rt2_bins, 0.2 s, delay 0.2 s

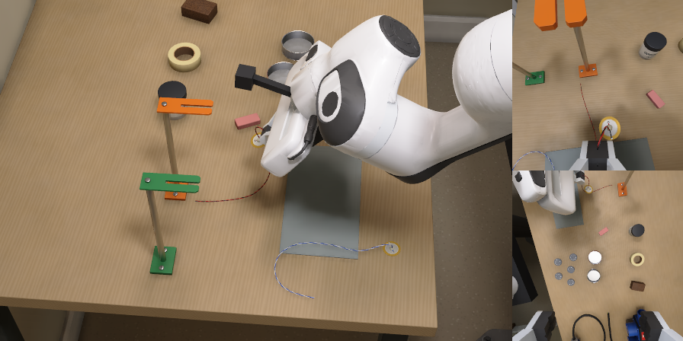R 586 -306 366, 5 15 -99, 97 -23 1, 80. L 598 -68 143, 59 -12 -80, -22 -98 -2, 0. Camera 580 768 1099, 3 -62 -78, -100 -2 -2

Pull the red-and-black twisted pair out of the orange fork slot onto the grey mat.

0 128 128 128 128 128 128 0 128 128 128 128 128 129 255
